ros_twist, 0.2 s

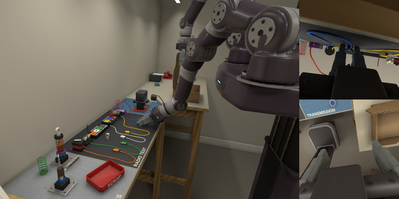R 322 -443 1152, 1 -1 -100, 0 -100 1, 94. L 468 -104 878, 82 9 -56, -11 99 0, 17. Base. Camera 223 664 1281, 24 -91 -33, -96 -27 4

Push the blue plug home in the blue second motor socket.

right_twist: {linear: {x: 0.000, y: 0.000, z: 0.000}, angular: {x: 0.00, y: 0.00, z: 0.00}}
right_gripper: {position: 0.094}
left_twist: {linear: {x: -0.002, y: 0.002, z: -0.001}, angular: {x: 0.00, y: 0.00, z: 0.00}}
left_gripper: {position: 0.017}
cmd_vel: {linear: {x: 0.000, y: 0.000}, angular: {z: 0.00}}
